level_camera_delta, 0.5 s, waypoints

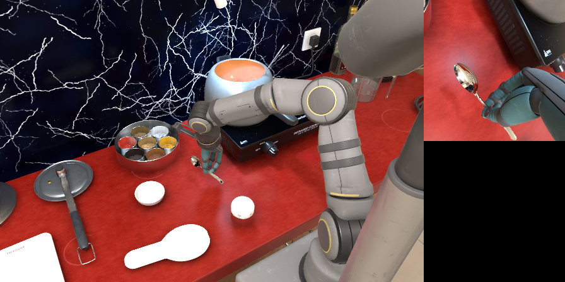R -15 747 745, -25 93 -28, 60 38 71, 0, tips 13 34 104, 17 45 105, 3 46 104. Camera 810, 0 65 76, 100 0 0

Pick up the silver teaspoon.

R467462505490539508501t502511496i500493497m500497499
